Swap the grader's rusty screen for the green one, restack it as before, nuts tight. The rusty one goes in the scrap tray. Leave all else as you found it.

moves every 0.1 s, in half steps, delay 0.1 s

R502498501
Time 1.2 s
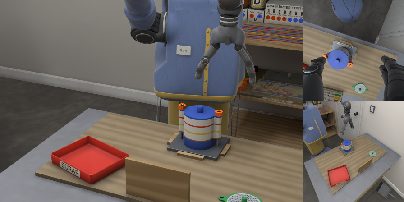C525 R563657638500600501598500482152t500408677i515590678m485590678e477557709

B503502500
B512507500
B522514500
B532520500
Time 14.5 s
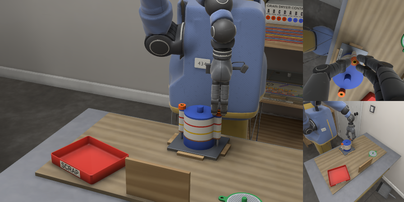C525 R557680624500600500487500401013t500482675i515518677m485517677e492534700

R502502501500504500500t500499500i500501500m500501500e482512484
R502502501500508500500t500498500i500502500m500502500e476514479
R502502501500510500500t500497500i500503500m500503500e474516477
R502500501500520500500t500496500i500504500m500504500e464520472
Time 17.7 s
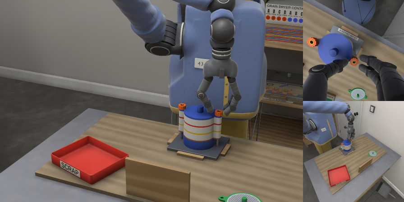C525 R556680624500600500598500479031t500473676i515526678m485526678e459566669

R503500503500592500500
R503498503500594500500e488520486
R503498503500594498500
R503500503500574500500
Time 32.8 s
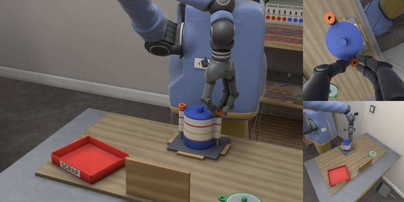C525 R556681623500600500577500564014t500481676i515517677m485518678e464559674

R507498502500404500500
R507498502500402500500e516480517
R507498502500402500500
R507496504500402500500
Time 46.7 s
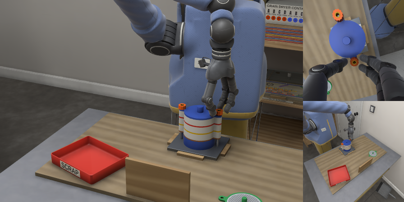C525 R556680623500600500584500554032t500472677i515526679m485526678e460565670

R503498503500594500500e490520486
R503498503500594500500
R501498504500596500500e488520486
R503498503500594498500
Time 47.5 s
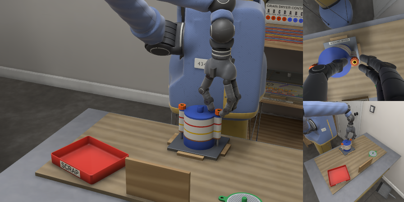C525 R556680624500600500564500423032t500472677i515526679m485526678e457573664

R505498503500560500500e501494504
R503500503500532500500e506480515
R502498501500514500500
hold
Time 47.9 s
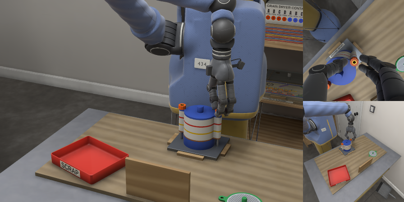C525 R557681624500600500530500405032t500472677i515526679m485526678e458571666

hold
hold
R503498503498498500500t500506500i500494500m500494500
hold
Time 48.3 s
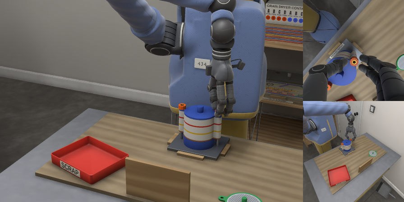C525 R557681624500600500528500404032t500472677i515526679m485526678e458570666

R502498501500496500500t500506500i500494500m500494500
R502498500500494500500t500506500i500494500m500494500
R502498501500490500500t500506500i500494500m500494500
R502498501500482500500t500501500i500497500m500494500e501496504
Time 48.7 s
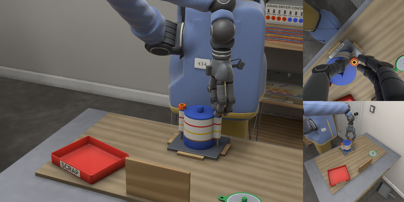C525 R557681624500600500532500405018t500479677i515519679m485518678e458570666

R502498501500462500500t500504498i500496498m500497499
R502498501500442500500t500510496i500492497m500494497
R500500502500424502500t500515494i500489496m500491496e504488509
R500498500500410502500t500516493i500488495m500489495
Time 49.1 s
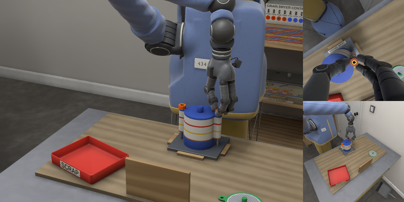C525 R556681624500600500562500422015t500480677i515518678m485517678e459568668

R502498500500404500500e507482513
R502498500500404500500m500488496
R502496500499404502500t500515494i500489496m500489496e510482514
R502496500500404502500e512482516
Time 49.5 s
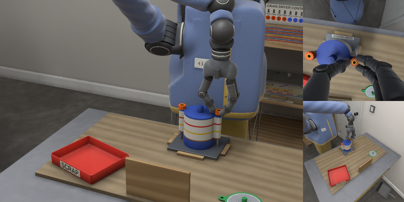C525 R556681624500600500599500483014t500481676i515517678m485517678e461563671

R504496501500404500500
R504498499500404500500e510482514
R504498501498402500500
R504496501499404502500e513480513
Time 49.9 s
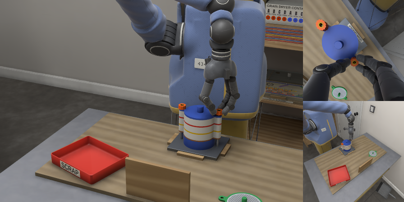C525 R556681623500600500584500554014t500481676i515517678m485517678e463559675

R504496501500406502500
R504498501500404502500e516480515
R504498501500404500500
R505498503500404500500e514482517
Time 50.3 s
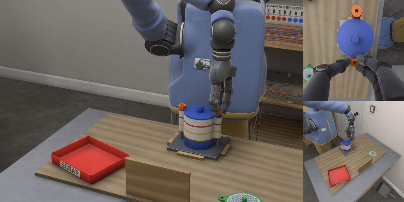C525 R557681623500600500535500594014t500481676i515517678m485517678e466556677

R505498503498404500500
R505498503498404500500e516482517
R505498503500404500500
R505498503500404502500e518482516
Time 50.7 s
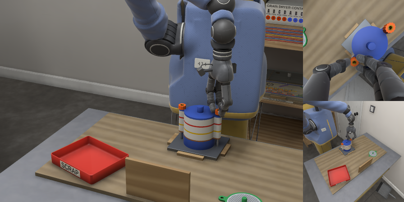C525 R557680623500600500454500589014t500481676i515517678m485517678e471550682

R503498503500406500500
R503498503500406500500e517480519
R503498503500404500500
R503498505498404500500
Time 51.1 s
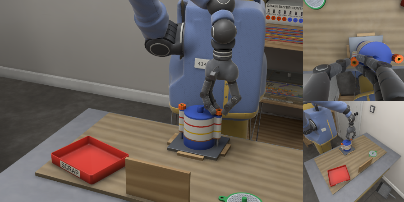C525 R557680623500600501407500536014t500481676i515517678m485517678e476545686

R503498503498406500500e517484519
R503496503500426500500e506494507
R503492503500452500500e486510491
R502492501500476500500e481514488
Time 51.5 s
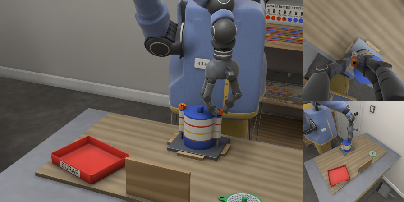C525 R557680624500600500402500479014t500481676i515517678m485517678e478543689

hold
hold
hold
R502492501500484500500
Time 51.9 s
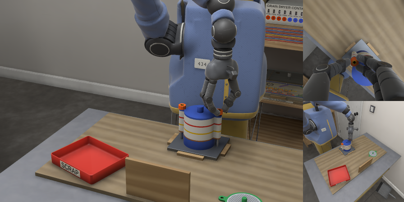C525 R557680624500600500405500469014t500481676i515517678m485517678e476545687

R502494501500464500500
R503494503500442500500
R501492504500420500500e519482518
R500494502500410500500e524480523
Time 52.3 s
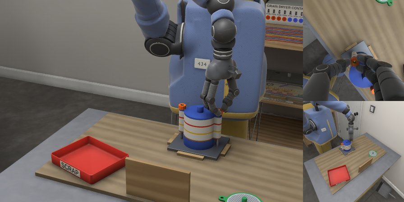C525 R557680624500600500416500445014t500481676i515517678m485517678e477544689

R500494502500408500500
R500492502500408500500
R500494502500414500500
R502494501498446500500
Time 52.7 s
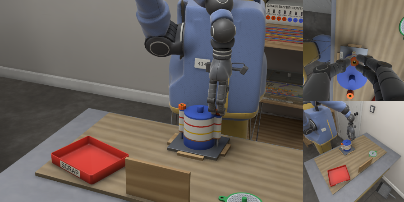C525 R557680624500600500479500402014t500481676i515517678m485517678e483539694

hold
hold
hold
hold
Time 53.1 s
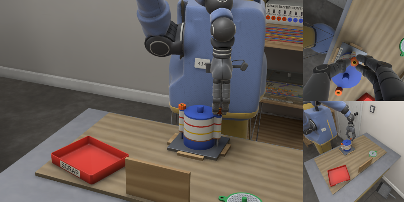C525 R557679624500600499495499400014t500481676i515517678m485517678e484538695

hold
R503494503
R502492501
R502490501
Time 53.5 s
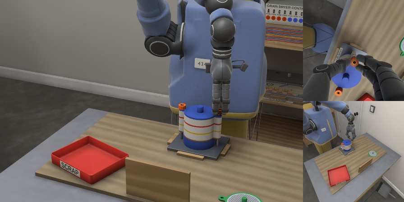C525 R557679624500600500495500400014t500481676i515517678m485517678e484538695

R502490501
R502492501
hold
hold
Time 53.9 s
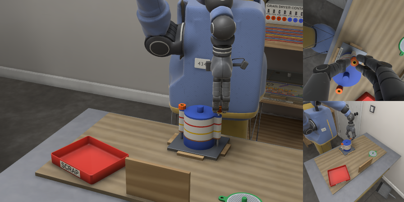C525 R557678624500600500495500400014t500481676i515517678m485517678e483538696

R503488495500504502500e508496500
R505482486500512502500m500488495e510498498
R509490471500540500500e503512477
R512502454500572500500e499526453
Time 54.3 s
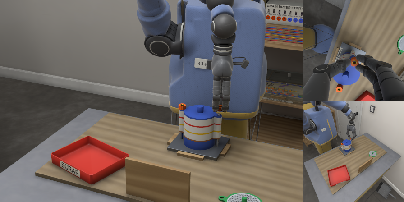C525 R557676622500600500487500401014t500481676i515517678m485517678e485538695

R513514441500592500500e499536436
R514520439500602500500e498544431
R515524443498606499500e496548431
R512528448498604500500e494548433
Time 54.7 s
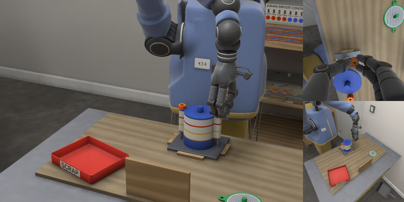C525 R560679609500600501425501434014t500481676i515517678m485517678e485547680

R511532452498602500500e494552433
R512536454498602500500e494556433
R512540456498602500500e495558435
R511542458498602500500e493560438
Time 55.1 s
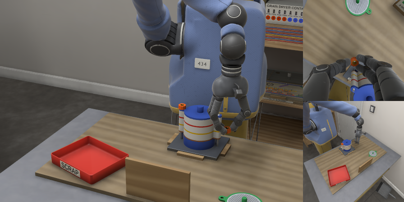C525 R561686599500600501400500498014t500481676i515517678m485517678e484556669

R510548465498602500500e491564438
R509552469498604500500e490568441
R508552473498600500500e489568445
R507554480498598499500e486568450
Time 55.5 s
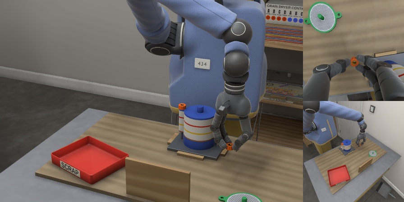C525 R563699589500600501435499576014t500481676i515517678m485517678e482573653

R505554486498590499500e487564454
R502552493500568500500e491556463
R503546497500544500500
R504530499498520500500
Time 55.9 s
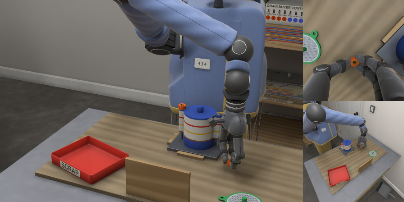C525 R564710586500600500485500599014t500481676i515517678m485517678e480583647

R502514501
R503504503
R502500501
hold
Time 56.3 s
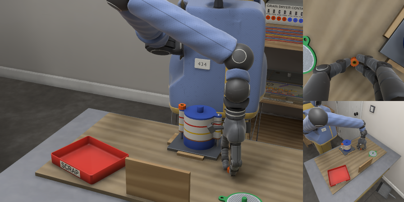C525 R564715586500600500494500600014t500481676i515517678m485517678e480586644

hold
R500500502
hold
R502500501
hold
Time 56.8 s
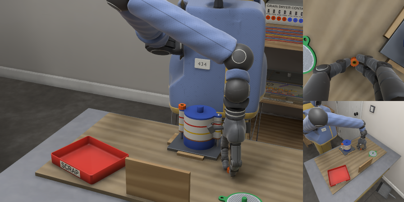C525 R564715586500600500494500600014t500481676i515517678m485517678e480587644

hold
Rt500507498i500495499m500494498
Rt500501500i500499500m500499500
Rt500498500i500502500m500501500
Rt500497500i500503500m500503500
Rt500496500i500504500m500504500
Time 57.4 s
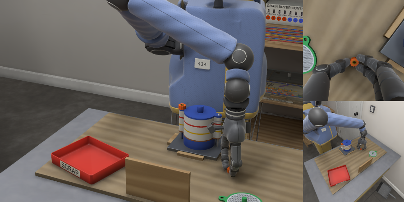C525 R564715586500600500494500600017t500479677i515518678m485518678e480587644

Rt500493500i500508500m500508500
Rt500492500i500509500m500509500
Rt500493500i500509500m500509500
Rt500495500i500507500m500507500
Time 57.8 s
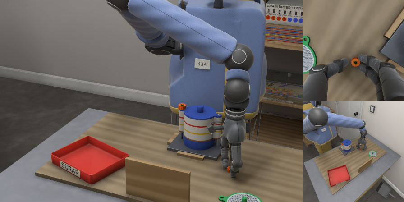C525 R564715586500600500494500600030t500473676i515525678m485524677e480587644

Rm500505501
Rt500502499i500499500m500499500
R500498502t500512497i500492499m500492499
Rt500522493i500483496m500484496
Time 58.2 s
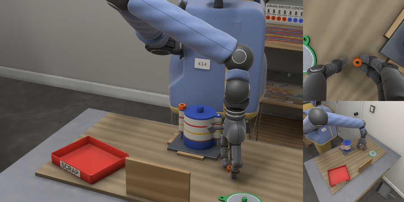C525 R564715586500600500494500600035t500471676i515528677m485528677e480587644

R502498501500500500500t500526489i500479493m500480493
Rt500492503i500505502m500505502
Rt500487505i500508503m500508503
Rt500486505i500509503m500509503
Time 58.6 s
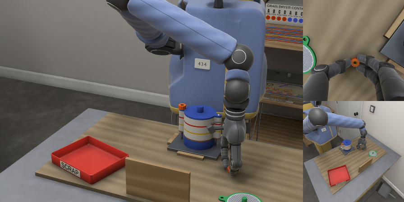C525 R564715586500600500494500600019t500480674i515521677m485521677e479587644

Rt500494502i500507502m500507502
Rt500499500m500505501
R502498501i500504501
R502486501t500502499
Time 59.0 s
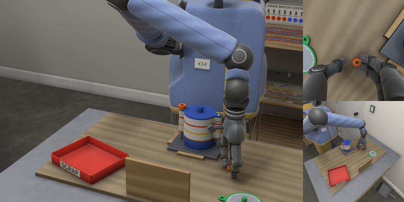C525 R564715586500600500494500600035t500471677i515528679m485528679e480587644

R500470502500504500500
R498446507500522500500i500498499m500498499
R493430514500544500500i500497499m500497499
R485424524500568500500i500497499e463494515
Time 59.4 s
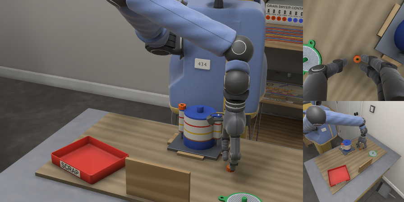C525 R563704588500600500511500599034t500472676i515528679m485528678e476583648

R477426534500584500500m500498500e452498516
R471434542502590500500e451496520
R468440547502594500500i500499500e450494524
R465446552502592501500e451496526
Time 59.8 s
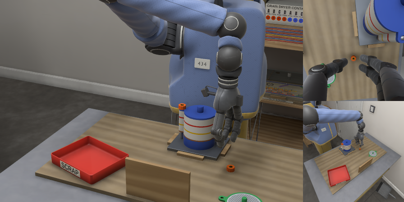C525 R558691595501600499564500577032t500472676i515527678m485526678e468582652

R464450554502592501500e449498527
R462456556502592500500e445500528
R462460556500588500500e451486536
R464466556502582500500e456484537
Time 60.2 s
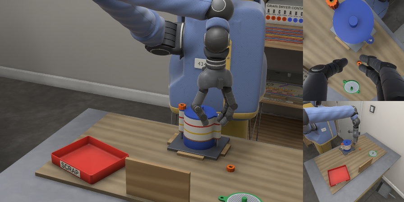C525 R548680608500600499600500509032t500472676i515526678m485526678e453579661

R465468558502582500500e459480543
R462474556502582500500e461472553
R462476556502582500500e458482549
R461480559502582500500e457480553
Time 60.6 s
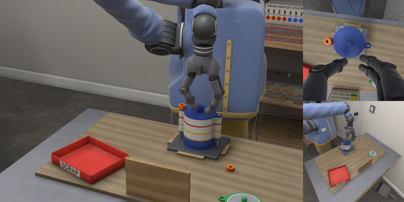C525 R541675619500600499590499456032t500472676i515526678m485526678e446575669

R458486557502582500500e458480555
R459490561502584500500e453490552
R462502556502580500500e465478560
R467516549502576500500e477466565
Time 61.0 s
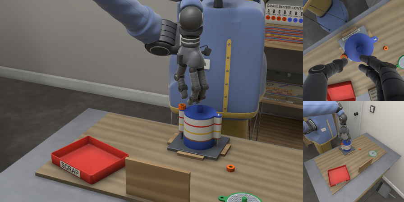C525 R530673633500600500539499408032t500472676i515526678m485526678e435569685

R480518536500558500500e482484537
R492518516500536500500e485506508
R499514504502518500500
hold
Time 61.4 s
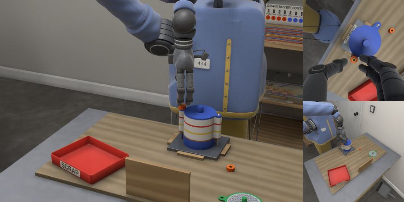C525 R527677637500600500510500400032t500472676i515526678m485526678e433566690

hold
hold
R502502501500496500500
R502510501500494500500
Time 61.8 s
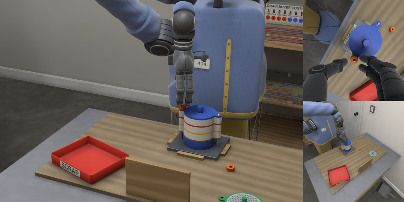C525 R527677638500600500509500400032t500472676i515526678m485526678e432567690

R502514501
R502514501498496500500
R502512501
R502510501
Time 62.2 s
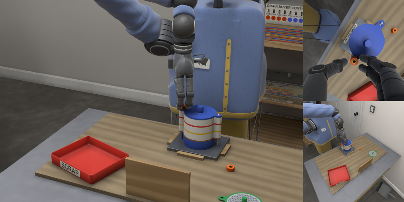C525 R527681638500600500513500401032t500472676i515526678m485526678e432568688

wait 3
R502500501
R502502501
hold
hold
R500498502
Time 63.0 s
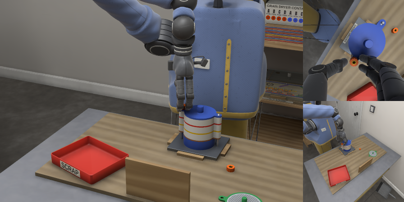C525 R527682637500600499513499401031t500472676i515525678m485526678e431569687

R500494502
Ri500501500
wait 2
Rt500508500i500491500m500491500
R502498501502498501500t500512500i500488500m500488500
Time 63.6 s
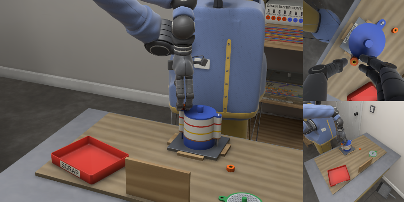C525 R527681637500600500513499401032t500472676i515526678m485526678e431569688

Rt500502500i500499500m500499500
Rt500507498i500494498m500494498
Rt500517493i500487495m500488495
R502498501498498500500t500527487i500479491m500479491
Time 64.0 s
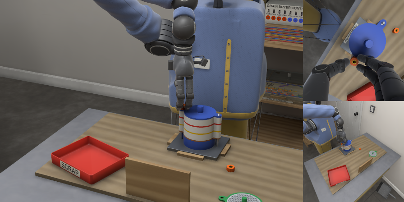C525 R527681638500600501514501401017t500480676i515519678m485518678e432569687

R502498501498496500500t500526487i500480492m500480492
R502496501500494500500t500524489m500482493
R502496501500488500500t500526488i500480492m500480492
R502496500500478500500t500521491i500483494m500484494e499498504
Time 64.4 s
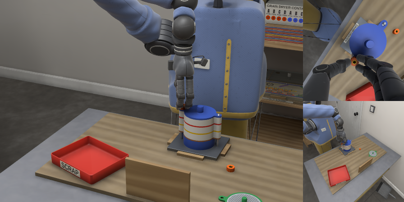C525 R527681638500600500518500402013t500482675i515517677m485516677e432569687

R502496500500464500500i500484494
R502498501500456500500t500524489i500482493m500483493
R502498501500470500500t500523489
R502498501500488500500t500518492i500486495m500487495
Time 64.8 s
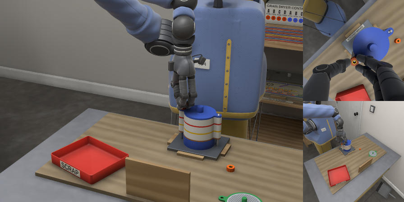C525 R526681638500600500542500409013t500482676i515517677m485516677e432568688

Rt500519491i500485494m500486494
Rt500522490i500483493m500484493
R502498501500496500500t500524488i500481492m500482492e501496504
R502498501500478500500t500521491i500484494m500484494
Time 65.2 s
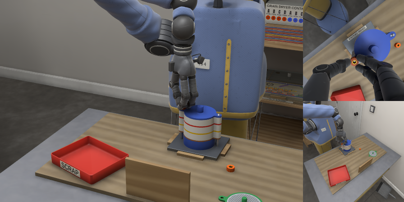C525 R526681638500600501545500411013t500482676i515517677m485516677e432568688

R502498501499454502500t500518492i500486495m500487495
R502498500499430502500t500512495i500491497m500491497e501496506
R502498500500414500500t500514494i500489496m500490496
R502496500500406500500t500515494e500494508
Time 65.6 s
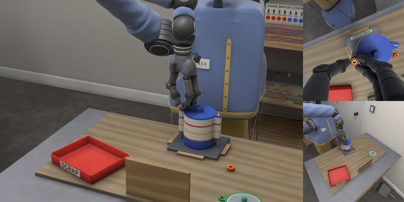C525 R526681637500600500577500436014t500481676i515518678m485516677e433567689

R502498500500404502500
R502498501500406502500t500514494e506490507
R502498500500406502500
R502498501500406500500e504492507
